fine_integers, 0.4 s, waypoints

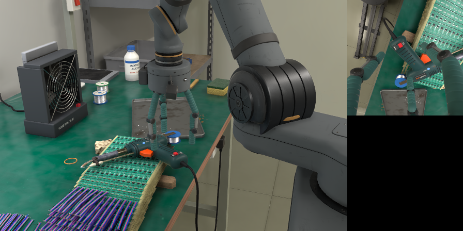R 466 -303 111, 1 -2 -100, 41 91 -1, 97. Base. Camera 158 527 555, 31 -86 -40, -94 -33 -1
46592,-30298,11108,6491,30632,-232,9654,0,0,0

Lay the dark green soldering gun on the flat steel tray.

46285,-30241,10730,6756,30683,61,9655,0,0,0
